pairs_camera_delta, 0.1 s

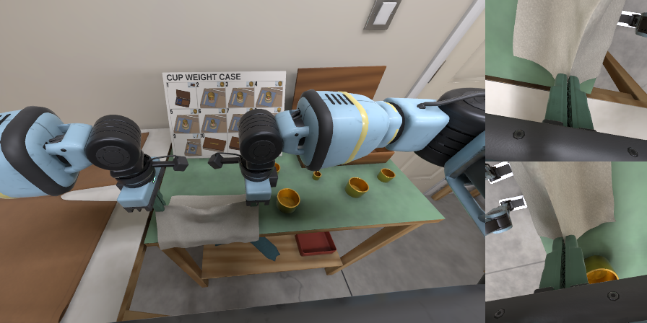R 28 100 444, 0 68 73, -6 -73 68, 2. L -210 111 438, -1 68 73, 6 73 -68, 2. Base. Camera 484, 0 -69 -73

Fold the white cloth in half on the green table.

R: position x=+0 y=-36 z=+2 grip=-2 | L: position x=+0 y=-35 z=+0 rotation rx=-0.5 ry=-0.3 rz=-0.4 grip=-1
